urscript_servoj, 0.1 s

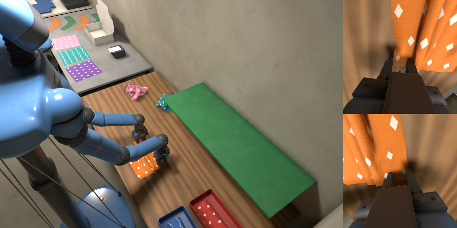R joints -16 20 50 0 -72 -86, 501 -97 15, -3 -1 -100, 98 20 -3, 38. L joints -14 10 65 0 -75 -72, 459 117 15, -1 0 -100, -100 -7 1, 37. Torso joints 845. Base. Camera 82 -854 1348, 38 59 -72, 85 -52 2
servoj([-0.2756, 0.3520, 0.8668, -0.0006, -1.2498, -1.5001]) # right
rq_move(153) # right
servoj([-0.2511, 0.1740, 1.1263, 0.0064, -1.3144, -1.2542]) # left
rq_move(154) # left
set_torso([0.845])
set_base([0.000, 0.000, 0.0000])

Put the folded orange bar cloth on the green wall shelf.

servoj([-0.2734, 0.3572, 0.8525, 0.0022, -1.2496, -1.5033]) # right
rq_move(180) # right
servoj([-0.2527, 0.1747, 1.1133, 0.0062, -1.3026, -1.2525]) # left
rq_move(181) # left
set_base([0.000, 0.000, -0.0003])
